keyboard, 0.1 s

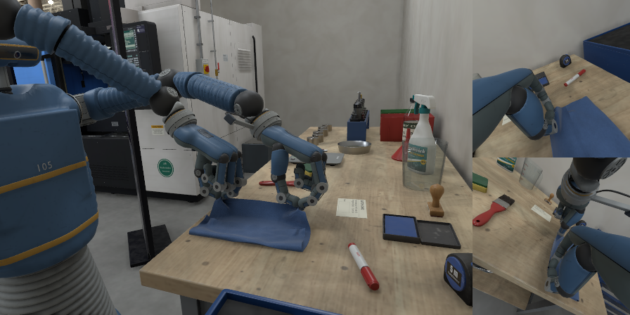R -63 324 838, 0 100 -9, 90 -3 -43, 0, tips 30 61 177, 33 85 179, 11 71 102, -18 68 91. L 141 323 747, -2 96 -27, -90 10 42, 0, tips 30 -63 175, 34 -83 178, 11 -70 103, -18 -67 91. Camera 368, -2 24 97, 100 7 0

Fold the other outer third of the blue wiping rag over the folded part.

R> a3 r4 s7 i3 l1 L> a3 r4 s8 i1 l1 ring -1 -1 0
